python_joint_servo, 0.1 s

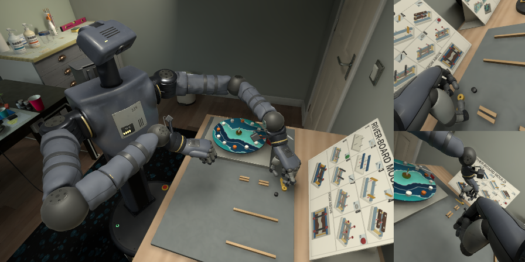R joints 94 21 -92 125 43 -60 75, 432 111 131, 15 26 -95, 68 67 29, 0, tips 21 44 80, 17 47 124, 6 44 74, -10 40 66, -22 39 60. L joints 75 54 -74 89 74 -52 23, 653 257 58, 3 -16 -99, -96 26 -7, 14, tips 17 -26 106, 17 -66 107, 6 -43 73, -10 -40 65, -22 -39 59. Torso joints 636. Base. Camera 816 -305 742, -56 53 -64, 72 69 -5
right.servo_j([1.645, 0.374, -1.602, 2.180, 0.754, -1.050, 1.302])
right.gripper.move(0.000)
right.move_thumb(0.021, 0.044, 0.080)
right.move_index(0.017, 0.047, 0.124)
right.move_middle(0.006, 0.044, 0.074)
right.move_ring(-0.010, 0.040, 0.066)
right.move_little(-0.022, 0.039, 0.060)
left.servo_j([1.309, 0.951, -1.291, 1.558, 1.291, -0.905, 0.405])
left.gripper.move(0.014)
left.move_thumb(0.017, -0.026, 0.106)
left.move_index(0.017, -0.066, 0.107)
left.move_middle(0.006, -0.043, 0.073)
left.move_ring(-0.010, -0.040, 0.065)
left.move_little(-0.022, -0.039, 0.059)
torso.move(0.636)
base.move(0.000, 0.000, 0.000)

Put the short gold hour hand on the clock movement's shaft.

right.servo_j([1.646, 0.374, -1.602, 2.180, 0.755, -1.050, 1.301])
right.move_thumb(0.021, 0.045, 0.080)
right.move_index(0.017, 0.047, 0.125)
right.move_middle(0.006, 0.043, 0.074)
left.servo_j([1.321, 0.915, -1.314, 1.533, 1.191, -0.960, 0.552])
left.gripper.move(0.015)
left.move_thumb(0.017, -0.026, 0.105)
left.move_index(0.017, -0.068, 0.107)
left.move_middle(0.006, -0.044, 0.074)
left.move_ring(-0.010, -0.040, 0.066)
left.move_little(-0.021, -0.039, 0.060)
